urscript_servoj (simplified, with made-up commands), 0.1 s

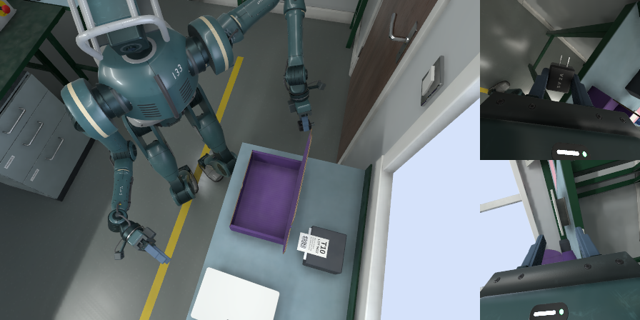R joints -8 0 24 114 -111 48 -152, 488 -278 49, 93 34 -11, -10 -4 -99, 56. L joints 27 106 -53 131 -115 41 110, 351 403 54, 43 -2 -90, 82 -41 40, 41. Torso joints 294. Base. Camera 732 -71 1024, -37 18 -91, 55 83 -6
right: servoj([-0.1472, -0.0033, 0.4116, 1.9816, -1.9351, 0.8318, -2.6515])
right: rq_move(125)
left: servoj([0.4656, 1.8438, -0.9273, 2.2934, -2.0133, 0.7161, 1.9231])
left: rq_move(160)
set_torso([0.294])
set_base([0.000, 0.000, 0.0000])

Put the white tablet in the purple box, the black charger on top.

left: servoj([0.4652, 1.8425, -0.9257, 2.2918, -2.0101, 0.7182, 1.9205])
left: rq_move(183)
set_base([0.009, -0.033, 0.0683])
